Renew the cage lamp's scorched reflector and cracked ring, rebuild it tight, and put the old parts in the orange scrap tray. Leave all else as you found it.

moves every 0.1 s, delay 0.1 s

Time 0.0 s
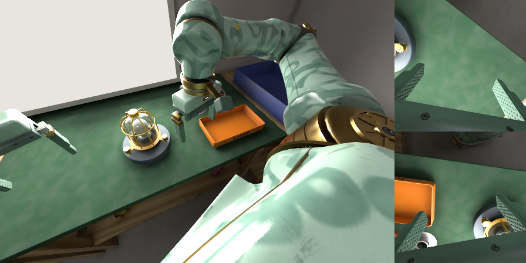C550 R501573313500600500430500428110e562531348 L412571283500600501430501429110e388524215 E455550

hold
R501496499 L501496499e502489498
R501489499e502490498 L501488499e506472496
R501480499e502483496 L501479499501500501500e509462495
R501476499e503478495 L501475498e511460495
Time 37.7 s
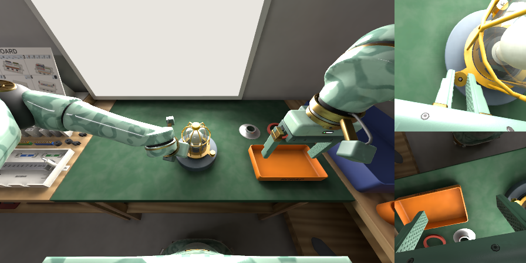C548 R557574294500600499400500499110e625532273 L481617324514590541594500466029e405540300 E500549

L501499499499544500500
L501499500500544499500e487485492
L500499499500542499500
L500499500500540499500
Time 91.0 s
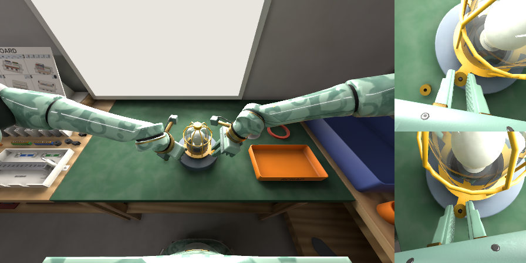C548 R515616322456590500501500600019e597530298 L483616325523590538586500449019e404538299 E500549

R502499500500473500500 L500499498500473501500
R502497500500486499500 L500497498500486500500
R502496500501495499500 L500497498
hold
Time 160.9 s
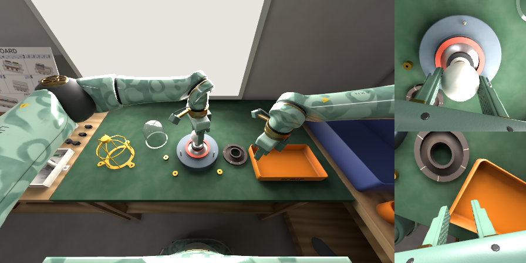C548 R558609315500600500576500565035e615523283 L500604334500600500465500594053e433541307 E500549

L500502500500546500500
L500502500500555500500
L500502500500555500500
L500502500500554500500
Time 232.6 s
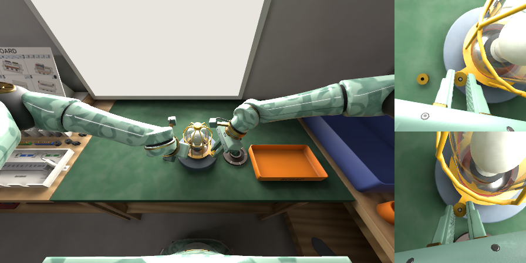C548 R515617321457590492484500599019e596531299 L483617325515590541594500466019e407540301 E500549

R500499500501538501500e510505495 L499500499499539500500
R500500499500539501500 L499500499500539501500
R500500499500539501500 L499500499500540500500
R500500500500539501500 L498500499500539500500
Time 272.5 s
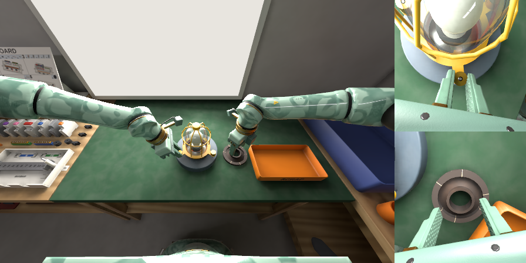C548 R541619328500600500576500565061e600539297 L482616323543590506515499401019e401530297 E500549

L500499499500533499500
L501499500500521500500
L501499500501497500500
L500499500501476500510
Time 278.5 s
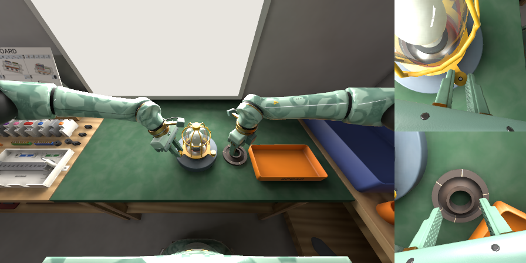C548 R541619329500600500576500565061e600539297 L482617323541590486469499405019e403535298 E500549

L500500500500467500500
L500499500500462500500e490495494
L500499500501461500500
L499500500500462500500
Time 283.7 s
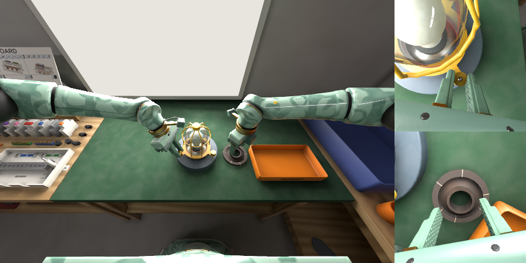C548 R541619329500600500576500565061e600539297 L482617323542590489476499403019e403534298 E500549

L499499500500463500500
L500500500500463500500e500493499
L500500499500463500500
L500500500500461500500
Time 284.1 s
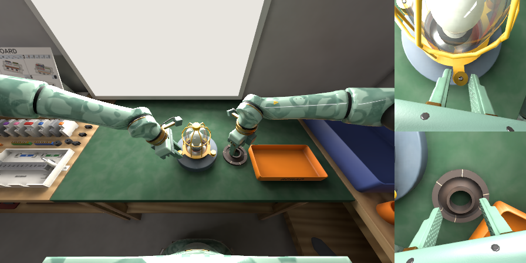C548 R541619329500600500576500565061e600539297 L482617323541590513529500404029e401529297 E500549

L500499501500457500500
L500499501501456500500
L499499501501456500500e521511511
L499499501501459500500
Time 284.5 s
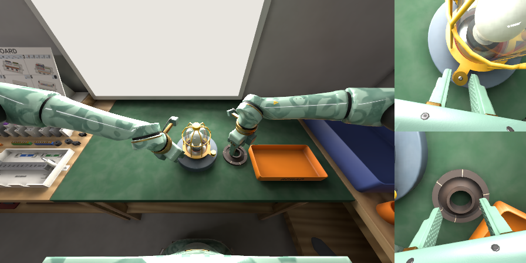C548 R541620329500600500576500565061e600539297 L482617323526590534579500439029e403535299 E500549

L500500500501465501500
L500500500500478501500
L500499500500492500500
L499500499500498500500
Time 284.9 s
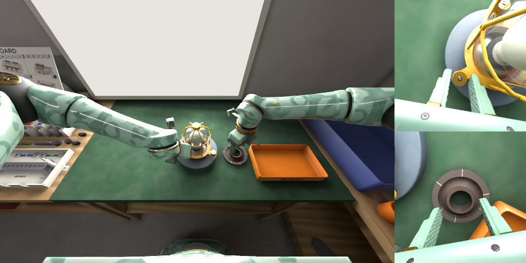C548 R541619328500600500576500565061e600538297 L482616323506590543599500485029e412537303 E500549

L499500499
L500500500500501500471
L500500500500509500500
L500500499500520500500
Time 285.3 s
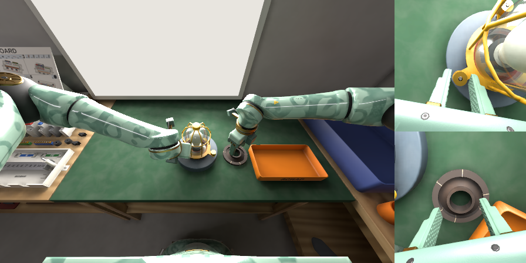C548 R541619328500600500576500565061e600538297 L482617323506590543599500487019e412537303 E500549

L500500499500530500500e479493491
L500500498500537500500
L500500498500541501500
L500500498500541501500e486486492
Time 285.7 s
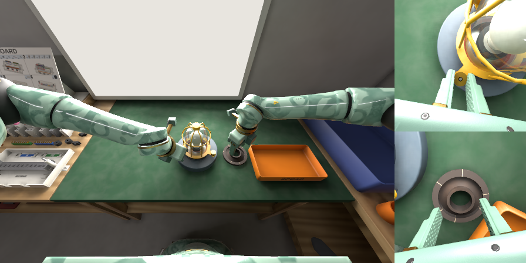C548 R541619329500600500576500565061e600539297 L482617324523590537586500449019e404536299 E500549

L500500499500541500500
L500500499500540500500
L500499499501536500500e502492500
L500499500501532500500e499503500
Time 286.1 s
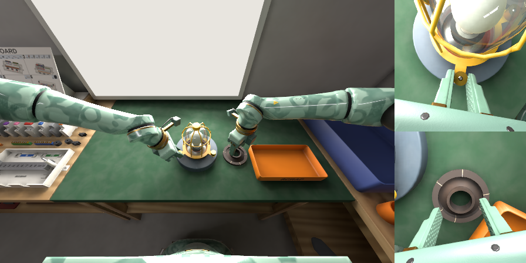C548 R541620329500600500576500565061e600539297 L482617323540590517541499409020e401530297 E500549

L501499500501522500500
hold
L501499500501503500500
hold
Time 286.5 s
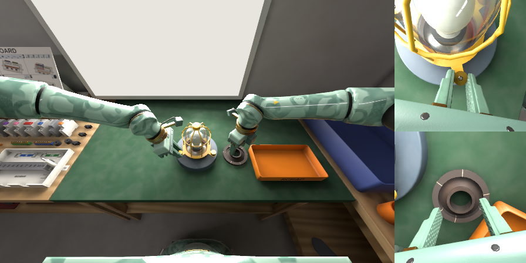C548 R541619328500600500576500565061e600538297 L482617323543590504511499401019e401530297 E500549

hold
L501499500501503500500
L501499500501514500500
L501499500500525500500
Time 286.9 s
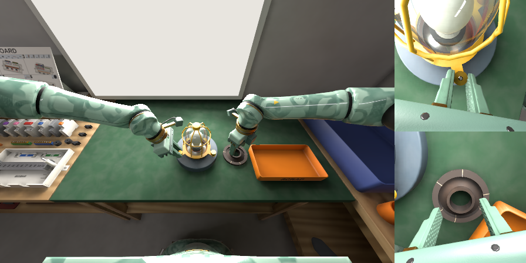C548 R541619328500600500576500565061e600538297 L482617323543590504509500400019e401531297 E500549

L500499499500531500500
L500499500501529499500
L501499500501518499500
L500499500
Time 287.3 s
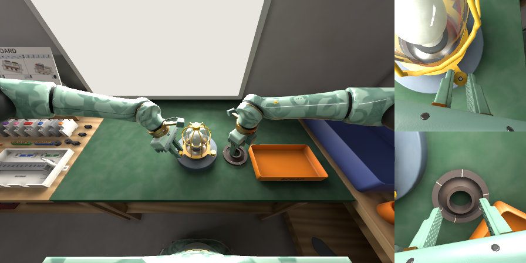C548 R541619328500600500576500565061e600538297 L482617322542590486468500405020e403534298 E500549

L500499500
hold
L500499500500500500510
hold
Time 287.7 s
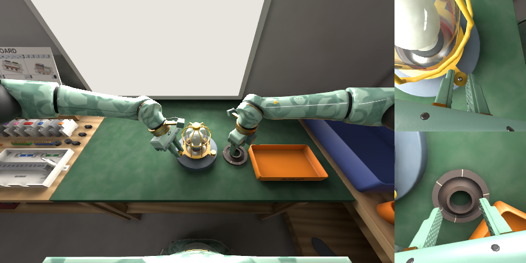C548 R541619328500600500576500565061e600538297 L482617322541590484463500407019e404535299 E500549

hold
hold
R500501500 L499498500
R500509500 L494491500
R501518499 L488482500
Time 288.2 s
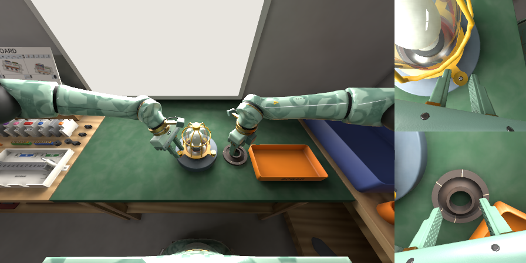C548 R541621329500600500576500565061e600540297 L481615323541590484463500407029e403534298 E500549

R501520499 L478473496
R500516500 L469468491
R499509499 L463468485
R500502499501500500460 L459470481500500500540
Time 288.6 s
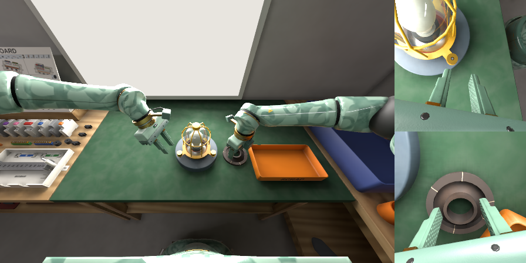C548 R541628329500600499576500565061e599543297 L471604320541590484463501407029e395529293 E500549

R501500499501500500460 L459474478500500501540e466486465
R501499500500500500460 L463480477499500501537e471491467
R500499500500500500490 L475491482e479499475
R500500500500500500490 L486502487e488503486
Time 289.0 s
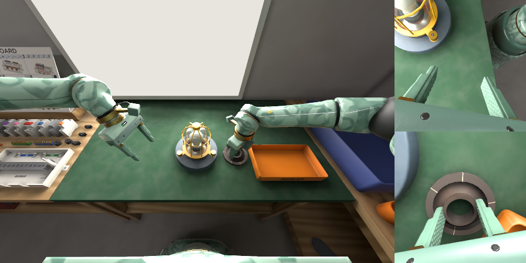C548 R541628329500600500576500565049e599544297 L455594312541590485464501407080e380523278 E500549

R500500500500500500490 L495504492e495502495
L499501497e501499498
hold
hold
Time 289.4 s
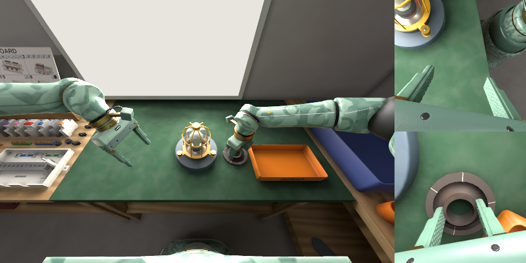C548 R541628329500600500576500565049e599544297 L452595309541590484463500407080e376524274 E500549

hold
hold
R500488499
R501474499
R502460499
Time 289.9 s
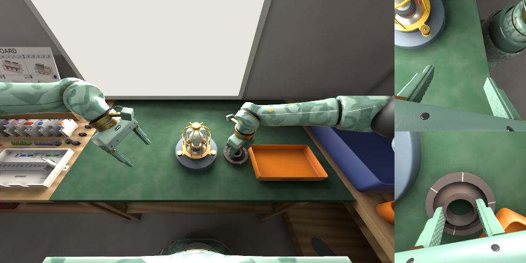C548 R541625329500600500576500565049e599543297 L452595309540590484463500407080e377524274 E500549

R504450498
R508446498499501500500
R514447496
R524454493
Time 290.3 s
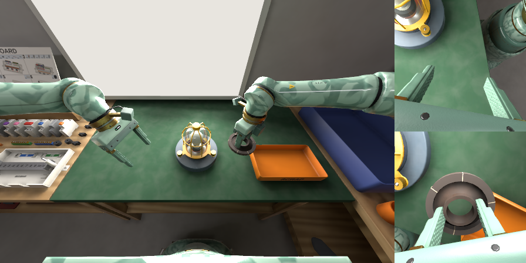C548 R544603328500600500576500565049e604531294 L452595309540590484463500407080e377524274 E500549

R534463491
R544482489
R550503488
R549520488
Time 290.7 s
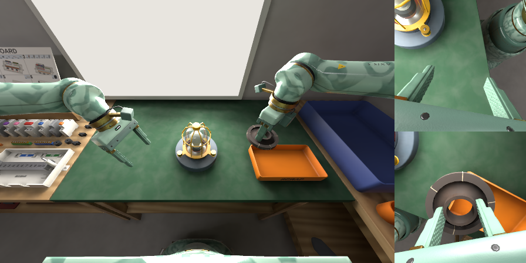C548 R560592324500600500576500565049e615524283 L452595309541590484463500407080e377524274 E500549

R545531488
R539538490
R532538492
R522533494
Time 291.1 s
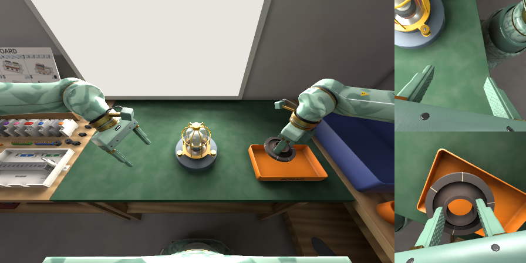C548 R578606320500600500576501565049e626531271 L452595309540590484463500407080e376524274 E500549

R512524496
R505512498
R501503500
hold
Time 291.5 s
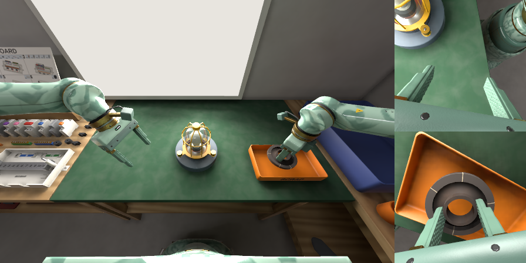C548 R583615319500600500576500565049e628536267 L452595309540590484463500407080e377524274 E500549

hold
R496508497
R492517494
R494522495
R498523498
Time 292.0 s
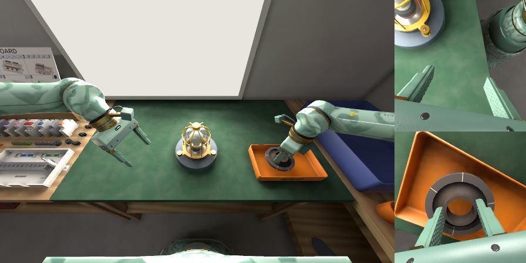C548 R582619318500600500576500565049e628537269 L452595309540590484463500407080e377524274 E500549

R500518500
R500512500
R500506499
R500501499500499500515
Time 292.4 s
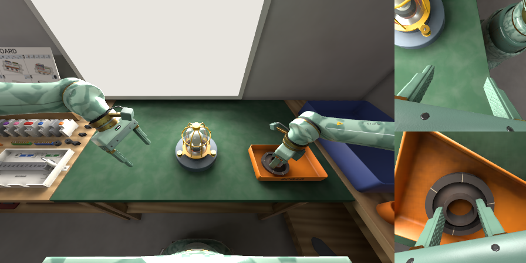C548 R581627317500600500576500564049e627541271 L452595309540590484463500407080e377524274 E500549

hold
hold
hold
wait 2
R500489500e501492499
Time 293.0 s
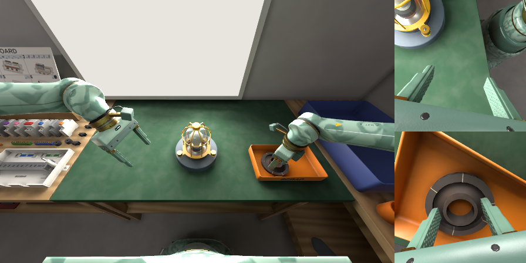C548 R581627317500600500576500565064e627541271 L452595309540590484463500407080e377524274 E500549

R500477500
R500466498
R500459496500501500516
R499454491
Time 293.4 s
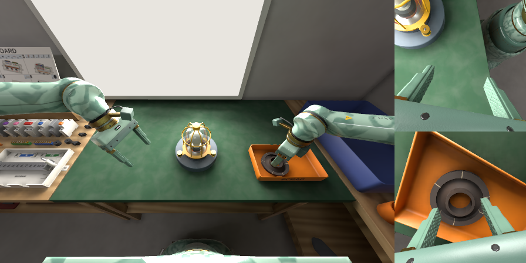C548 R581618317500600500576500565064e628537268 L452595309540590484463500407080e377524274 E500549

R499452487
R500452484
R500456483
R500471485
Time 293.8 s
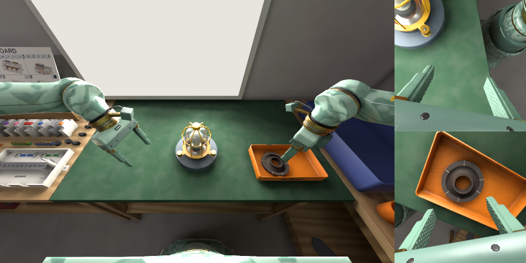C548 R581598312500600501576500565080e631531261 L452595309540590484463500407080e377524274 E500549

R500487489
R500496494
R500498498
hold
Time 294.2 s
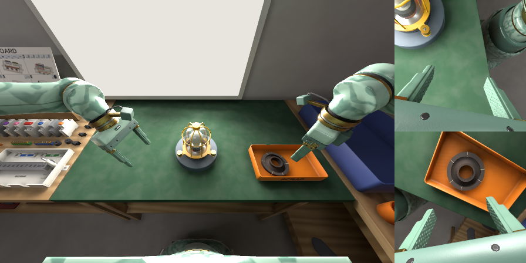C548 R581590307500600500576500565080e633530257 L452595309540590484463500407080e377524274 E500549

hold
hold
hold
hold
